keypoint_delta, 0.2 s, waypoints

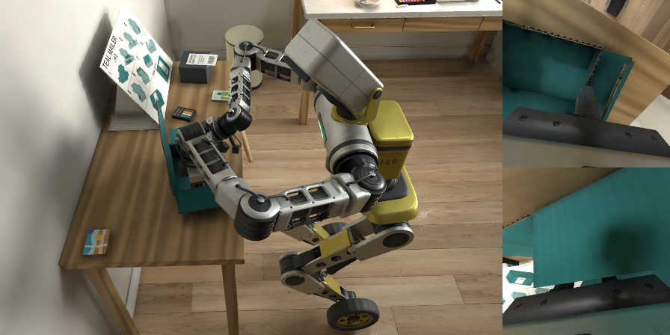R -205 937 950, -80 60 -2, 2 0 -100, 36. L -152 919 767, 0 100 0, 24 0 -97, 0. Base. Camera 985, 0 73 68, 100 0 0

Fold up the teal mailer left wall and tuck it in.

R479502517494498473508497474 L500507500501499499501499499 B500500500
